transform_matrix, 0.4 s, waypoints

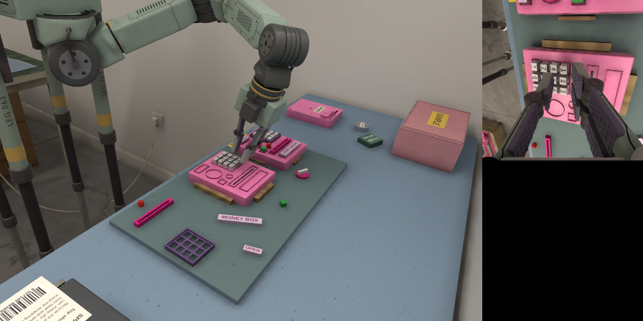R 666 89 79, -28 1 -96, 96 0 -28, 21. Base. Camera 1010 -476 451, -45 73 -52, 83 55 6
matrix: 0.001 0.960 -0.281 0.666 1.000 0.001 0.007 0.089 0.007 -0.281 -0.960 0.079; gripper: 0.021
base: 0.000 0.000 0.000

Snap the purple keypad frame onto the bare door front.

matrix: 0.022 0.994 -0.111 0.702 1.000 -0.021 0.006 -0.061 0.003 -0.111 -0.994 0.085; gripper: 0.073
